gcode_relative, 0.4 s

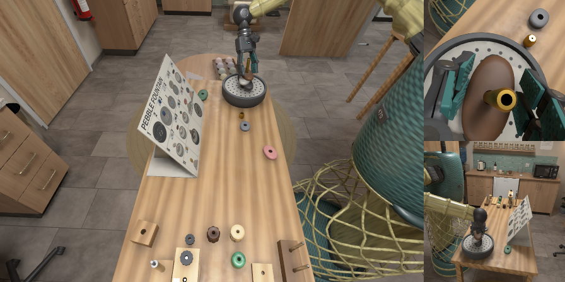R 611 -355 951, -33 44 -84, 80 60 0, 55. Base. Camera 504 504 1458, 20 -60 -78, -95 -33 1

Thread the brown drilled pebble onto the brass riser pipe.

G91 G1 X-0.2 Y0.4 Z0.5 A0.0 B0.0 C0.0 S69.7
